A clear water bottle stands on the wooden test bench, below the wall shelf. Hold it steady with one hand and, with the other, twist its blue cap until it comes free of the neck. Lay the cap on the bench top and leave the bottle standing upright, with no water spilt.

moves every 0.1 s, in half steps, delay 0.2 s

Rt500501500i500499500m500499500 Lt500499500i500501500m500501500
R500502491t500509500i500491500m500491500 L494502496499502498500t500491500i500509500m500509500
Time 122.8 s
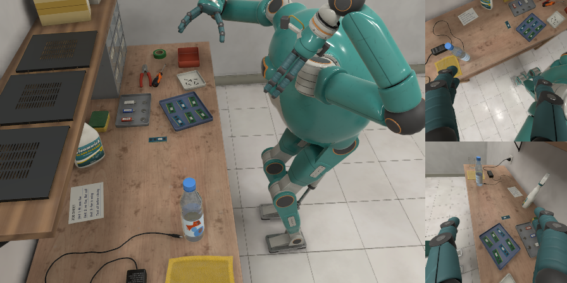C543 R486657559474551418404481518126t500425646i512574647m488574647e500680659 L540630453455588515538504592126t500575645i512426647m488426647e607637422

R500508478t500512500i500488500m500488500 L487506491499506498500t500488500i500512500m500512500
R502516456499502498500t500511500i500489500m500489500 L475512481496510496500t500489500i500511500m500511500
R503522436496502497500t500500501i500501500m500501500 L463516472493516495500t500491500i500511500m500511500
R503532418496502496500t500504501i500498501m500498501 L450524463491522491500t500493500i500511500m500511500
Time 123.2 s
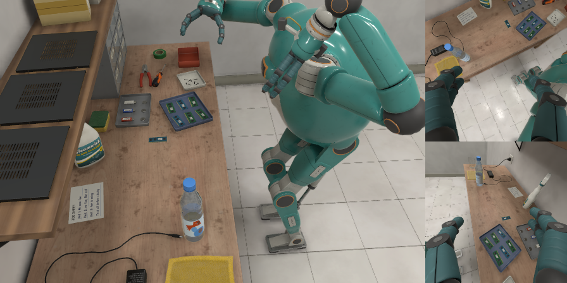C543 R486658554474551418404481519109t500436646i512562647m488562647e497680656 L538631451457589516542504591110t500564646i512437647m488437647e605637421

R506542405496504496500t500500499i500498499m500498499 L437530456488526490500t500494500i500511500m500511500
R508546400496504496500i500497499m500497499 L433534451488528490500t500494500i500511500m500511500
R509548399494504496500t500501499i500498499m500498499 L433536451488530490500t500494500i500510500m500510500
R508552402493504495500t500505500i500498500m500498500 L433538451487530488500t500493500i500504500m500504500
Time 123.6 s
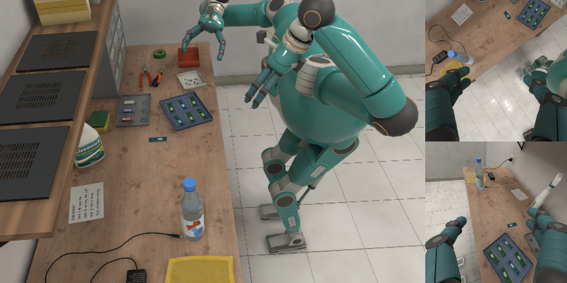C543 R487665537474550417403485521106t500438646i512561647m488561647e491682645 L527636443465592516556507582092t500557646i512448647m488448647e599636419

R508554402495504494500t500502500i500499500m500499500 L433540451486528489500t500492500i500504500m500504500
R507556402496504496500t500503501i500496501m500496501 L434542453486528489500t500491500
R508556404496504496500t500499500i500501500m500501500 L434542455488530490500t500501500i500504500m500504500
R508558404496502496500i500501500m500501500 L434542453488530490500t500500499i500502500m500502500
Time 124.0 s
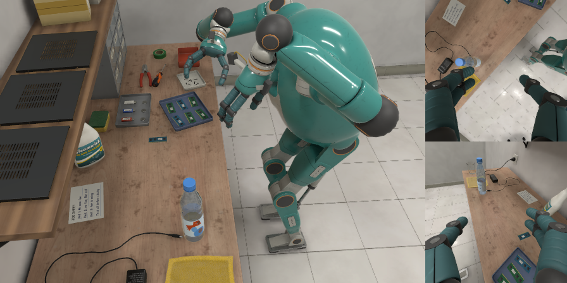C543 R489678513474547416404490524102t500440646i512559647m488559647e487692621 L511646432478597514575508565075t500548646i512455647m488455647e584633416

R506558405496502496500 L434544453486530489500t500498500
R504558406496504496500 L436546454486530489500t500499500i500501500m500501500
R503560404496504496500 L437548456486530489500t500494500i500505500m500505500
R499558406494504496500e527530435 L443546457488528490500t500498500i500500499m500500499
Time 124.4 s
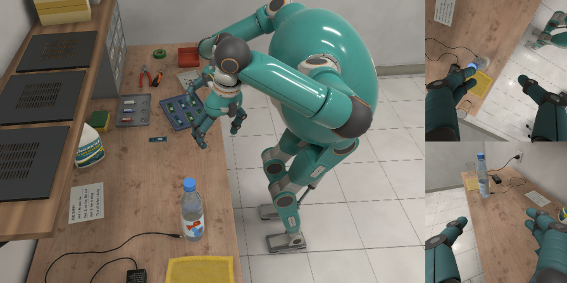C543 R491688495474546415404493526103t500439646i512560647m488560647e489700608 L499654423488599510587506548072t500547646i512457647m488457647e573633415

R495554411494504496500 L448542464488526490500t500495500i500503500m500503500
R492548421496504496500 L456538471489522492500t500500499i500497500m500497500
R490538436496502496500 L467534479493518495500i500498500m500498500
R489528452 L478528484494512496500t500501500
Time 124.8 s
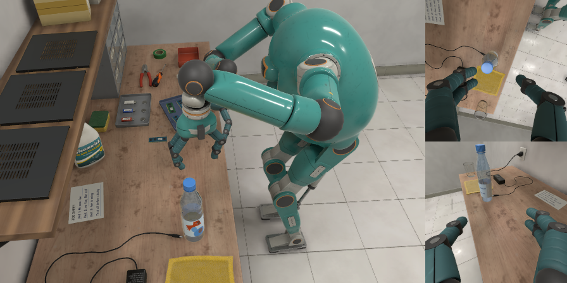C543 R491700475473543414404497529103t500439646i512560647m488560647e495706594 L487663414497600504596502529066t500543646i512459647m488459647e558636416

R491518469 L489520492495508498500
R494510483499502498500 L496512497
hold
L500500500500500500500
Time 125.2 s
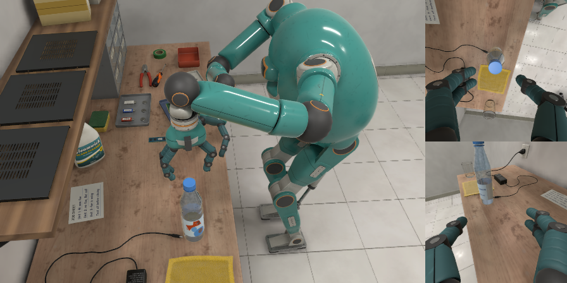C543 R489706465473542414405499530103t500439646i512560647m488560647e499708586 L483669411500600500598500521069t500544645i512457647m488457647e552638416

hold
Lt500499500i500501500m500501500
L500502500t500495500i500505500m500505500
L499506503
L499514503t500495500i500505500m500505500
